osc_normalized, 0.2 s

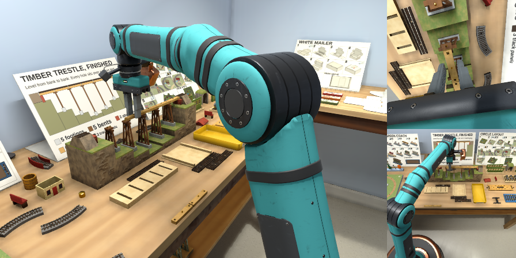R 742 371 146, 0 0 -100, 59 80 0, 23. Base. Camera -134 241 445, 92 -6 -38, -7 -100 -1

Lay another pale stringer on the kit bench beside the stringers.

[0.003, 0.000, 0.001, -0.001, -0.006, 0.000, 0.85, 0.000, 0.000, 0.000]
